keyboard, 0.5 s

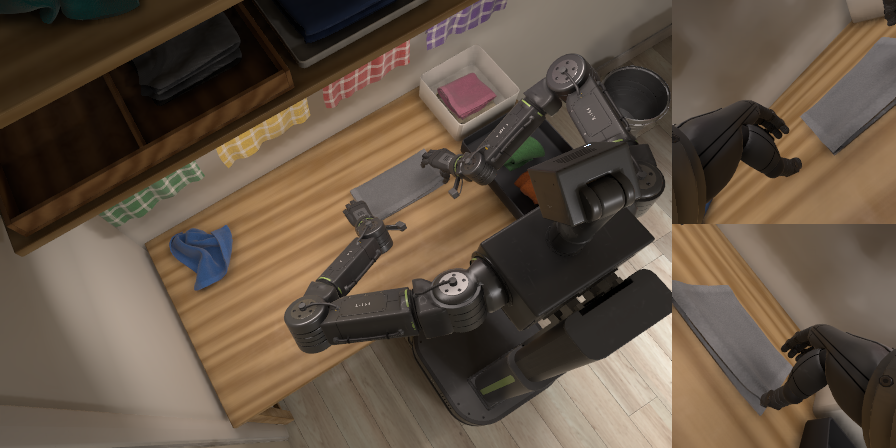R 150 1399 699, -9 99 11, -72 -14 68, 63, tips 12 1 105, 18 77 106, 3 77 106, -11 78 102, -23 79 90. L -60 1382 558, -6 99 13, 40 15 -90, 38, tips 13 -15 104, 18 -65 105, 3 -67 105, -11 -68 103, -24 -69 92. Base. Camera 2288, -9 93 36, 100 10 0

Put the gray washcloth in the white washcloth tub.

R> a40 f2 w1 k1 q18 l2 x1 L> a48 r16 s35 k2 e3 l1 z4 thumb 0 2 0 index 0 -2 0
